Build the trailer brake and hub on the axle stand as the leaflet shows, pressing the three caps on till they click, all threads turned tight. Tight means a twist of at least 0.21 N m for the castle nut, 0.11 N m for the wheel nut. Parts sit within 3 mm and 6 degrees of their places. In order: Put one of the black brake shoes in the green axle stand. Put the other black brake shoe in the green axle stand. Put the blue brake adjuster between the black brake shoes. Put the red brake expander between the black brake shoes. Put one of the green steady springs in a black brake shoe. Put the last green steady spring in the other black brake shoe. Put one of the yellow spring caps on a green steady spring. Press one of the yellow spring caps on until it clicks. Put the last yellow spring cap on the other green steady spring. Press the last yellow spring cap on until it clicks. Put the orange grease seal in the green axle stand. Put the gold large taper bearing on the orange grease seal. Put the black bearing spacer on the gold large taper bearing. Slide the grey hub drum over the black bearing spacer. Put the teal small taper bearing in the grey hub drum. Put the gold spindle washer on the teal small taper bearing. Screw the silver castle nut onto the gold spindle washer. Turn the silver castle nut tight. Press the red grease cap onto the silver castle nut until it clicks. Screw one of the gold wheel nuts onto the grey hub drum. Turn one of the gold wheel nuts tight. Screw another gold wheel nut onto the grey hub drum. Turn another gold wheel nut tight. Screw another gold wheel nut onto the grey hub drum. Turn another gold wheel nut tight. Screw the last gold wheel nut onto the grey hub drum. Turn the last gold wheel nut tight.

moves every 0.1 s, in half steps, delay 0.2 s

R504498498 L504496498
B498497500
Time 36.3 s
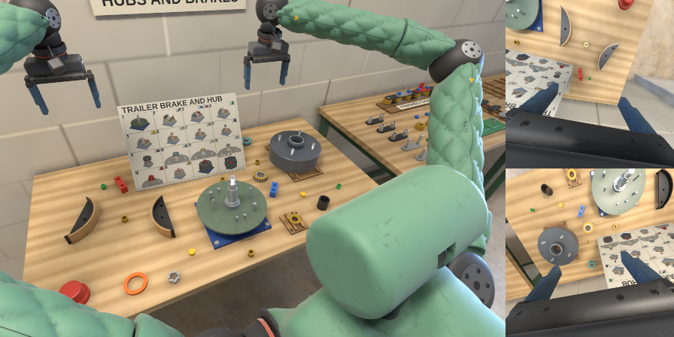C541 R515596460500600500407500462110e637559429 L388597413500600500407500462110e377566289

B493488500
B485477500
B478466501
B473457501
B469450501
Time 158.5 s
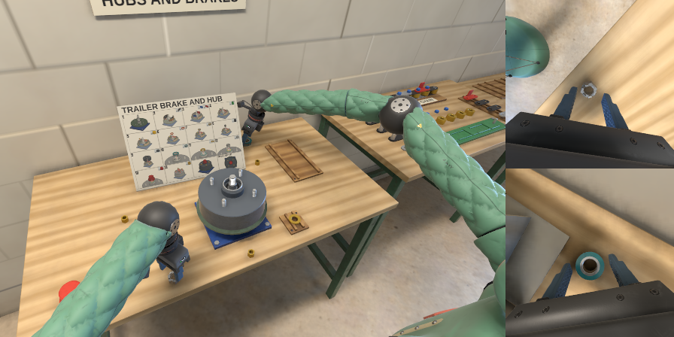C541 R502684511473596512539500592051e620600434 L455679346500600500416500555046e419628225

R504492498501500502490
R508476494500500500490
R514458487500500500490
R535446465
R559444444e558440499
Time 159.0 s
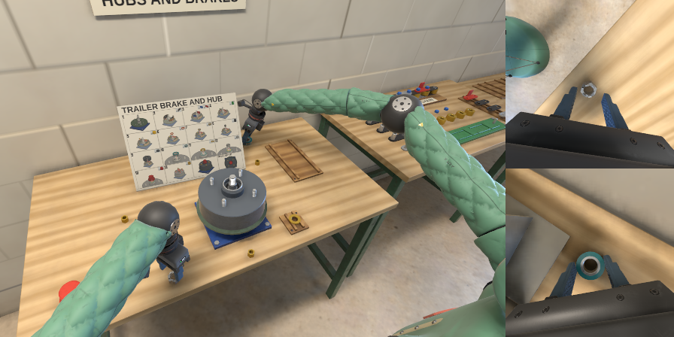C541 R503681510473596512539500592051e622597434 L455679347500600500416500555046e419628225

R570442429e572430495
R570446420e570432490
R563452414e572454495
R558454412e573470497
R552452408
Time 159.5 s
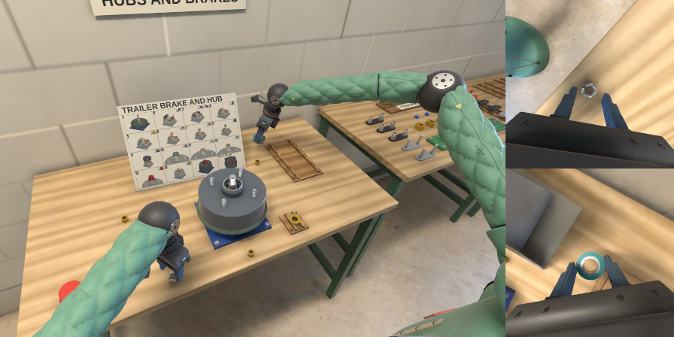C541 R519668492473595512539499592051e644577432 L455679346500600500416500555046e420628225

R544450405
R534448401
R526450398
R516450395e514450472
R506452397e501452471
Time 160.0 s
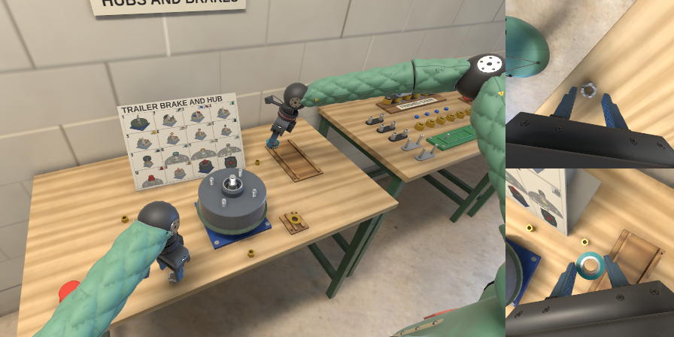C541 R529655467473595512539499592051e660563425 L455679346500600500416500555046e419629225

R493452397e487456471
R483454399e477462471 L502498499
R470454400e464464472
R461454404e453466472
R452458408e443470474
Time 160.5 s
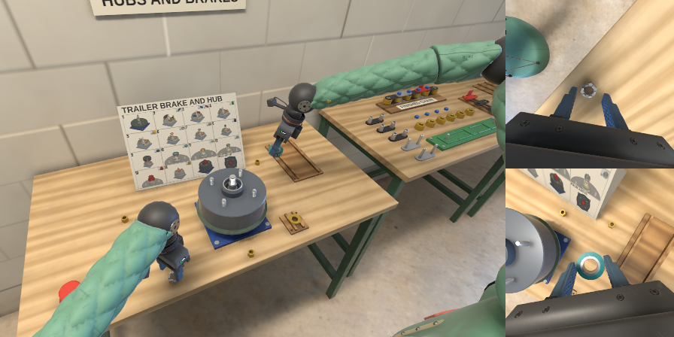C541 R525644440473595512539500592051e659549416 L455679346500600500416500555046e419628225

R444460411e434476474
R436466417e425480473
R428466420e416484473
R423472427e411492475
R421480432e409500476
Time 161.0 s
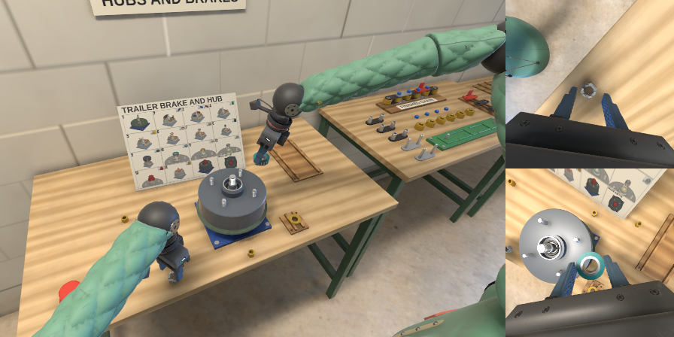C541 R509634417473596512539500592051e644540407 L455679346500600500416500555046e419628226

R423490442e408506479
R435500456
R463512475
R490522491
R504514500
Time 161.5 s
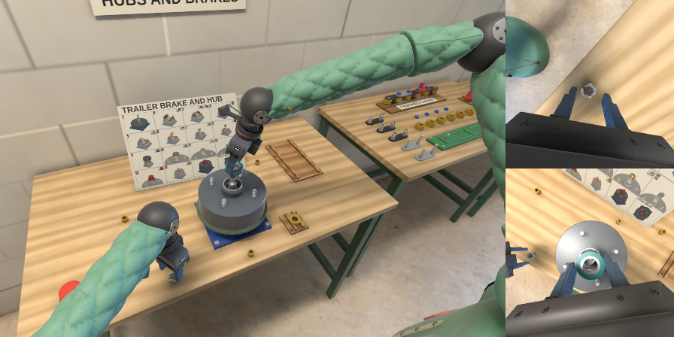C541 R491634404473596512539499592051e626539401 L454679346500600500416500555046e419628226

R504504500
hold
hold
hold
hold
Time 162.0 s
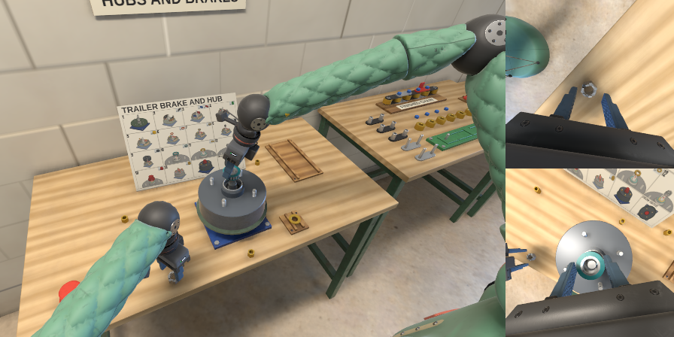C541 R491637404473596512539500592051e625540401 L455679346500600500416500555046e419628226

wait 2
R506496498
R508496499
R508498499
R506504499
R506508498
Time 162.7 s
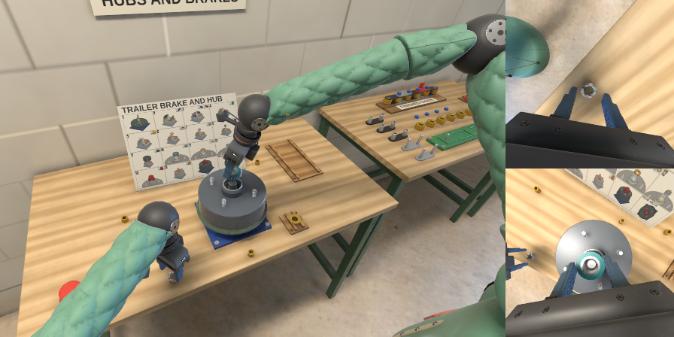C541 R491637404473596512539500592051e626539402 L455679346500600500416500555046e419628226

R504508498
R502506499
R502506499
R504508498
R504508498
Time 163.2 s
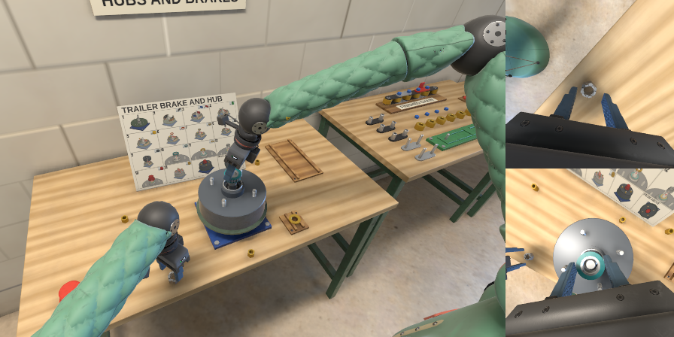C541 R491640404473596512539500592051e625540402 L455679346500600500416500555046e419628226

R504508498
R504508498
R504508498
R502508499
R502508499
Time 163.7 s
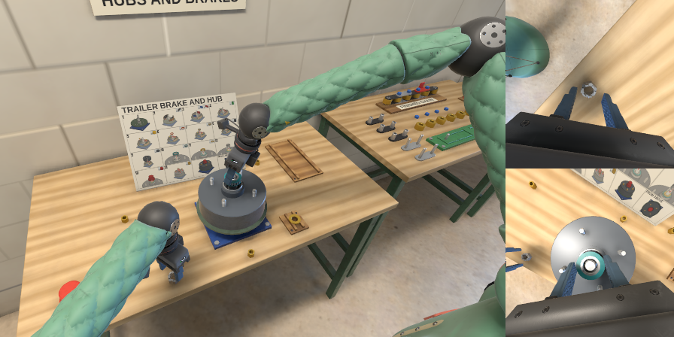C541 R492643404473596512539500592051e624541403 L455679346500600500416500555046e419628226

R504508498
R504508498
R502506499
R502506499
R504508498
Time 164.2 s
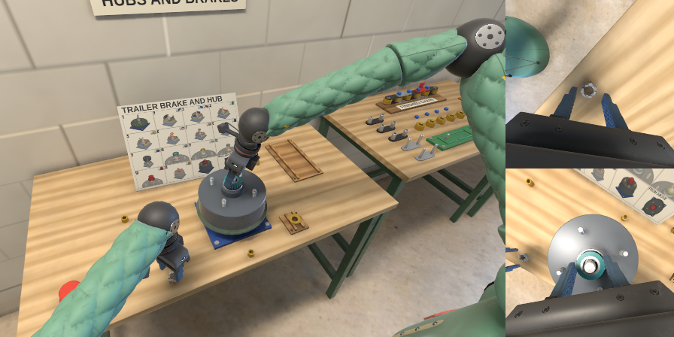C541 R492646404473596512539500592051e623542403 L455679346500600500416500555046e419628226

R504508498
R504508498
R503504497
R503500497
hold
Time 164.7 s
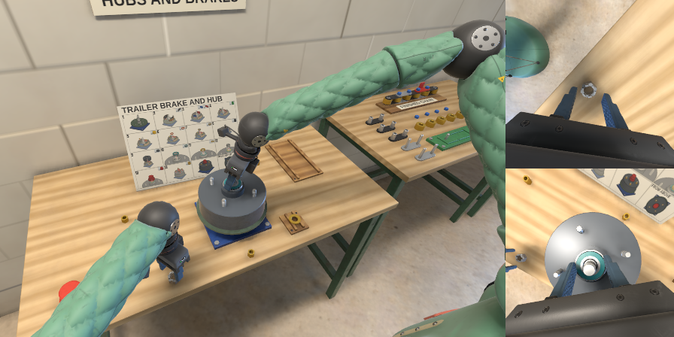C541 R492649404473596512539500592051e623543403 L455679346500600500416500555046e419628226

hold
R504496498
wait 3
R502498499500500500510
R502498499500500500508
hold
hold
R504492498
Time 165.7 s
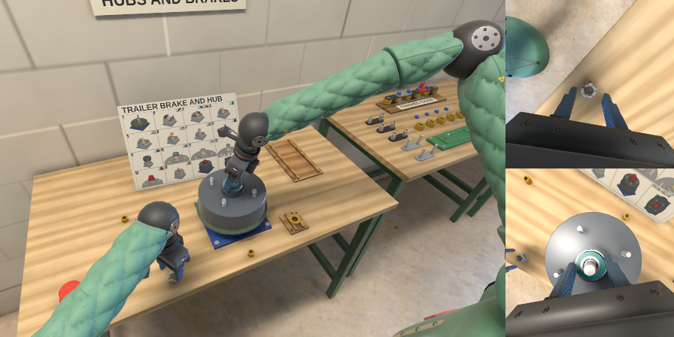C541 R491649404473596512539500592059e622543403 L455679346500600500416500555046e419628226

R504482498
R506462498
R510436498
R527428497500500500497
R561446495
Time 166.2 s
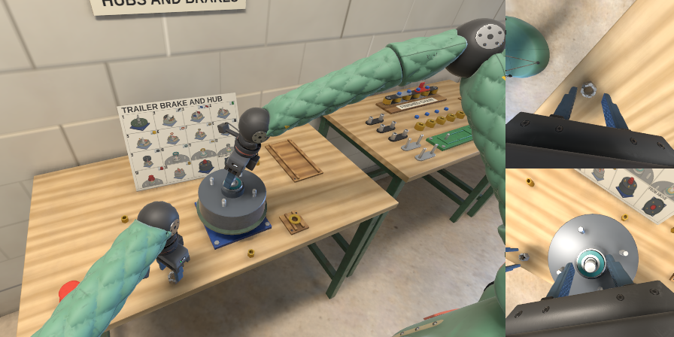C541 R492642404473596512539500592059e625541403 L455679346500600500416500555046e419628226

R586478492e564482503
R595518492e558490508
R590544492e548498510
R586562492
R579566490499506498500
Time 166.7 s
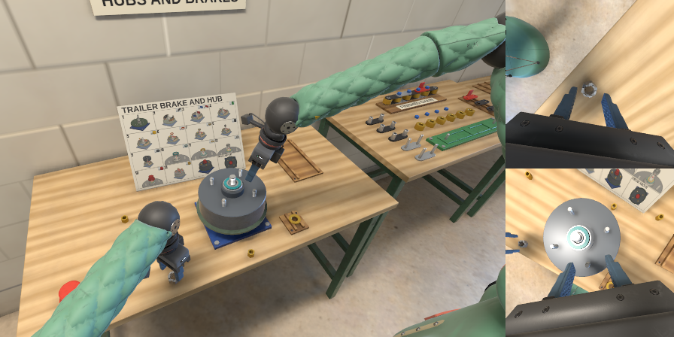C541 R512640402473595512539500592056e643535403 L455679346500600500416500555046e419628226

R581570491497516493500
R575566492493530490500
R569564492489544485500
R564562492486554482500e460494487
R558560493485556480500
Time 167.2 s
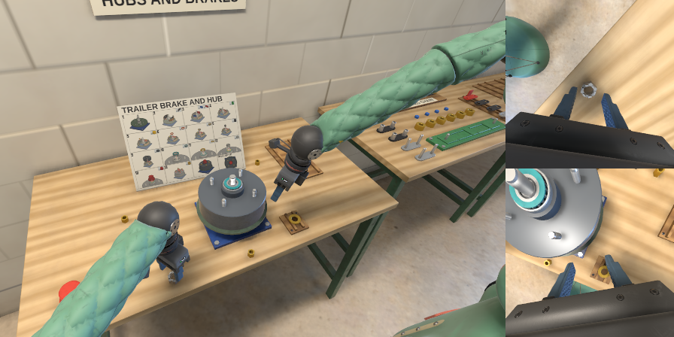C541 R531658400482598512557501582056e647533401 L455679346500600500416500555046e419628226

R551556493484552483500
R544556492486546487500
R534546494488536492500
R522534495491526495500
R514522496494516496500
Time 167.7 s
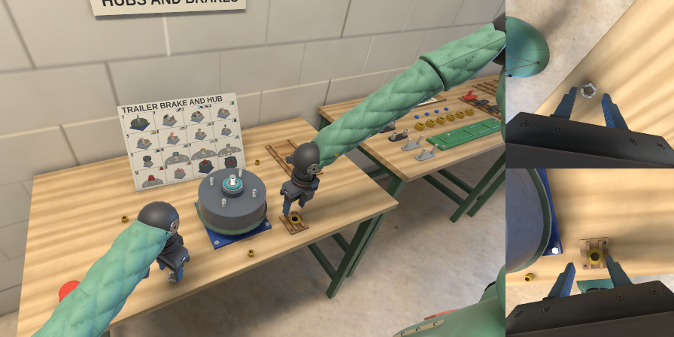C541 R543673399498600503587500550056e640534401 L455679347500600500416500555046e419628226

R506510498
hold
R502498499500500500500
hold
hold
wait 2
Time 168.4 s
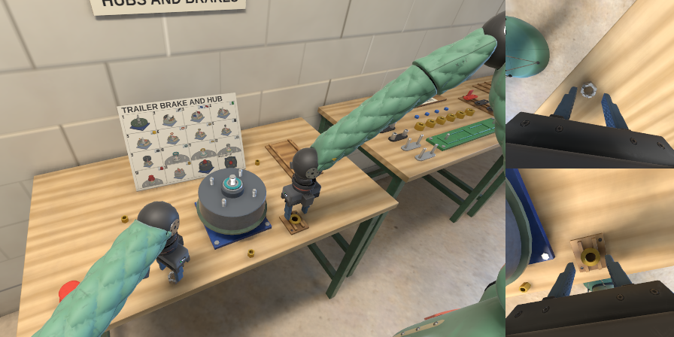C541 R545677398500600500590500543056e638536402 L455679346500600500416500555046e419628226

R502498499
hold
R502498499
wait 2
R504514500
R507528501
R504528500
R503520501
R504510498
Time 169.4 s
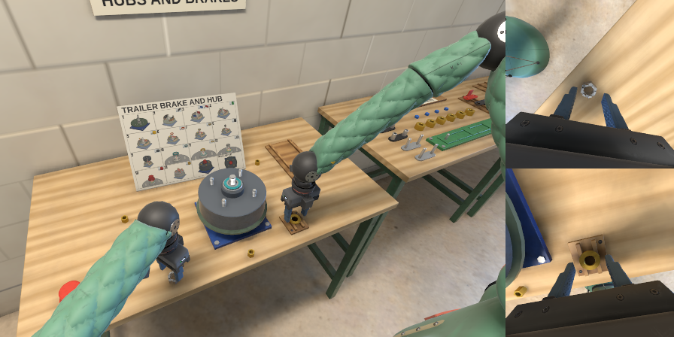C541 R545682399500600500590500543056e636538403 L455679346500600500416500555046e419628226

R504504498
hold
hold
R502496499500500500460
R502496499500500500460
R502498499500500500460
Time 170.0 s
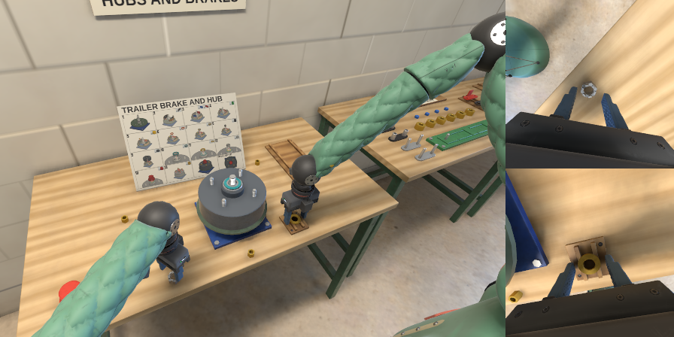C541 R545684399500600500590500543056e635538403 L455679346500600500416500555046e419628226

R501498497500500500460
R501498497501500502490
R502498499501500502490
R504494498500500500490
R504478498
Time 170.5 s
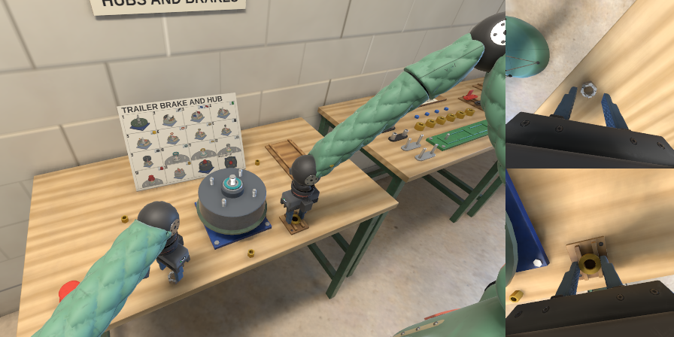C541 R545684399500600500590500543039e635538403 L455679346500600500416500555046e419628226

R500456500
R494428501
R487408501
R472398501e517482484
R456400504
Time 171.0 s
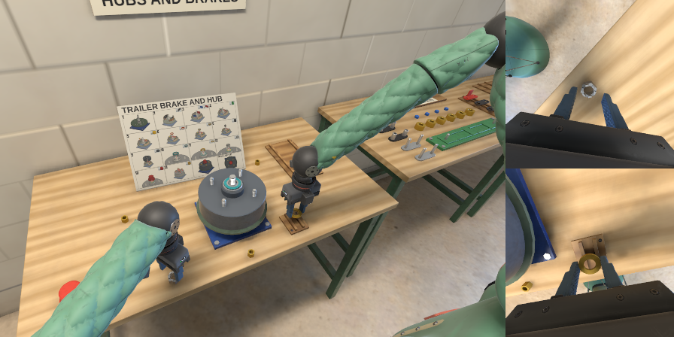C541 R543668399500600500590500543039e642534401 L455679346500600500416500555046e419628226

R441410504
R431420506
R421426508
R416434508
R411440506
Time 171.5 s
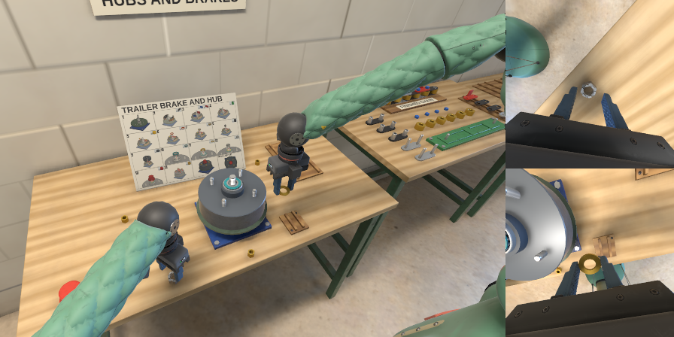C541 R527648400500600500590500543039e639531397 L455679346500600500416500555046e419628226

R407448507e420518491
R404456509
R404468509
R418490507
R437510505
